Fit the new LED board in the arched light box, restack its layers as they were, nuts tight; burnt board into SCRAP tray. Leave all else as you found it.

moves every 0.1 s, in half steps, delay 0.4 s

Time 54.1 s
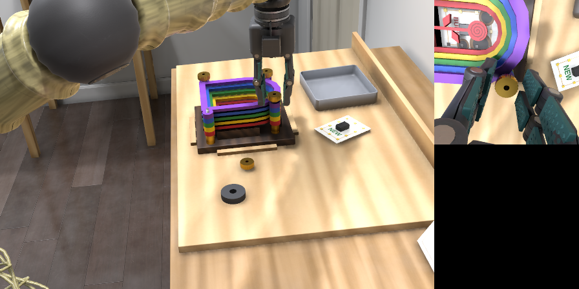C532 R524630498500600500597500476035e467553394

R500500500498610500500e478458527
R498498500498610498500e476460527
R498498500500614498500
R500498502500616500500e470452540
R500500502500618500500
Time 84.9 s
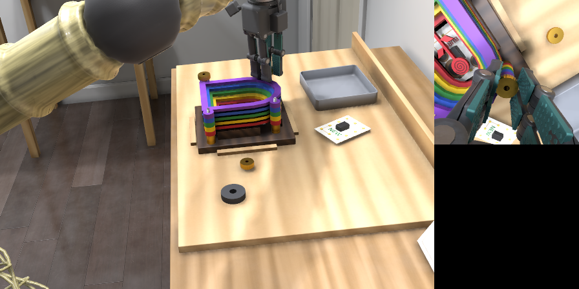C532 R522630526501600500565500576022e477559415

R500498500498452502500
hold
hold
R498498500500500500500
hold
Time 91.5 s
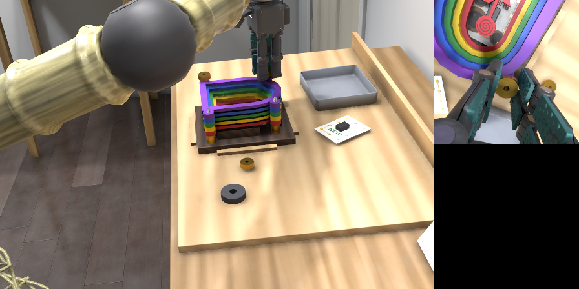C532 R522630526500600500472500596022e480566413

R498498502500518500500
R500498500500552500500
R500498500500588500500e491478505
R498500500500604500500
R498500500500606500500e487470508
R500498500500606500500
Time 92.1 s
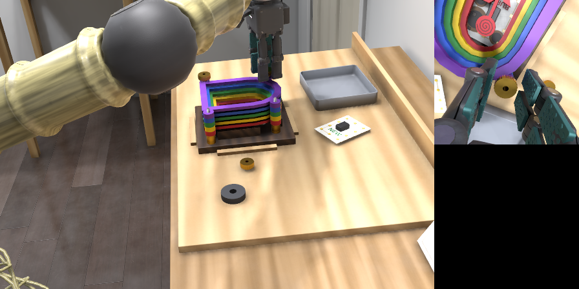C532 R522630526500600500476500597036e480567413

R500498502500608500500e486470510
R500498502498608500500
R500500500500608500500e484468512
R498500500500606500500
R498500500500606500500e482468513
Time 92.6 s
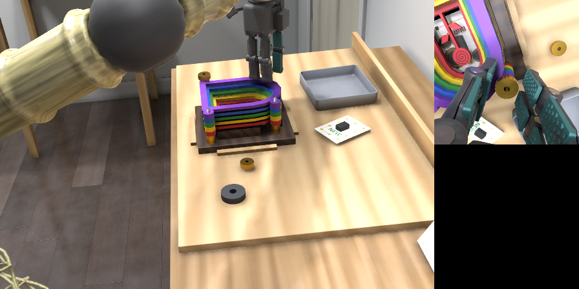C532 R522630526500600500562500578035e477559415

R498498502498608500500
R500498500498610500500e479464517
R500498500500610498500
R500500500500612498500e475462521
R498498500500612500500
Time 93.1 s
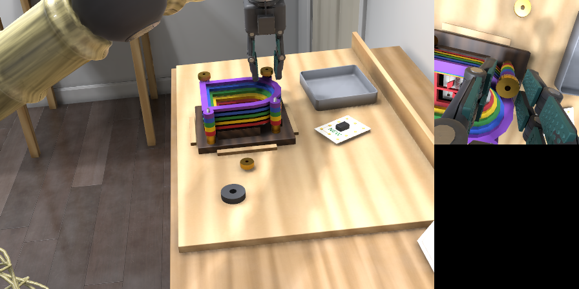C532 R522630526500600500600500490035e472551419

R498500500500612500500e471458530
R500498500500612500500
R500500502500614500500e466458539
R500500502498614500500
R500498500498616500500e461458547
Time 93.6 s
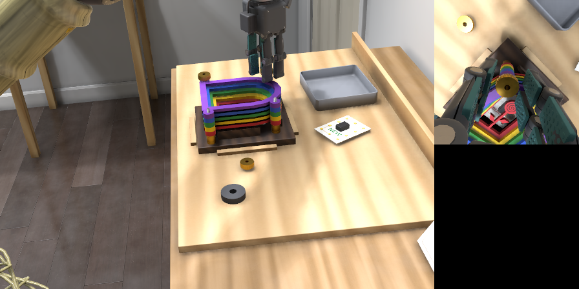C532 R522630526500600500542500409035e466540425

R498498500500618498500
R498500500500618498500e458460554
R498498500498618500500
R500498500498618500500e454466564
R500498500500616500477
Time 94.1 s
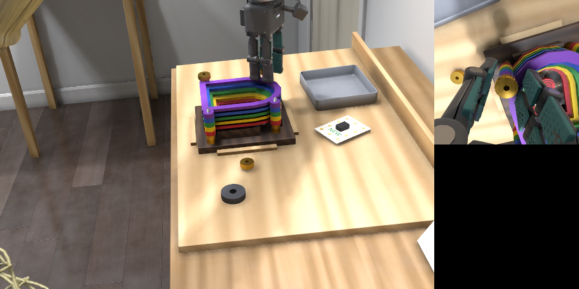C532 R522630526500600500441500419035e456528436

R500500500500586500500
R500500500500544498500
R500500500500482500500e508504485
R500500500500420500500e536520449
R500500500500388500500e548530432
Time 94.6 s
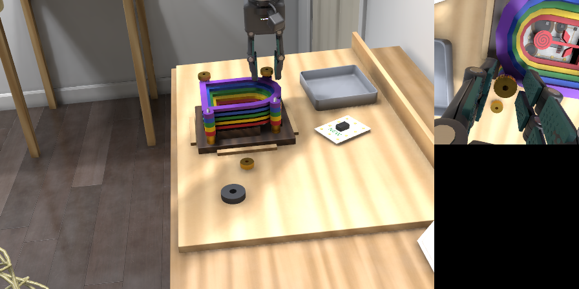C532 R522629526500600500401500515033e444519452

R500500500500380500500
R498500502500378500500e550540433
R498500502502378502500
R500500500502378502500e547546440
R500498500500378502500e544548446
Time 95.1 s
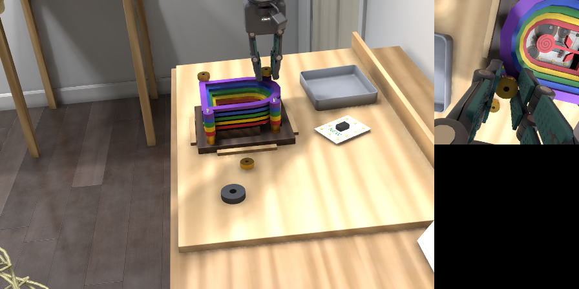C532 R522629526500600500401500486022e447521447

R498498500500382502500
R498498500500386502500e536548459
R498498500500386502500
R498498500500386502500e533546466
R498498500500386502500
